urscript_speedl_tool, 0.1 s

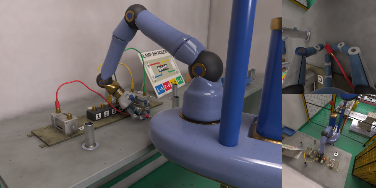R 12 412 1021, 73 69 0, -69 73 0, 28, tips 0 -25 147, 19 7 145, -19 7 144. Base. Camera 428, 0 29 96, 100 1 0

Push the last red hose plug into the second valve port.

speedl(in_tool([0.000, 0.011, 0.006, 0.00, 0.00, 0.00]), a=5)
rq_move(192)
set_thumb([0.000, 0.000, 0.000])
set_index([0.013, 0.009, 0.006])
set_middle([-0.014, 0.014, 0.007])
set_base([0.000, 0.000, 0.00])
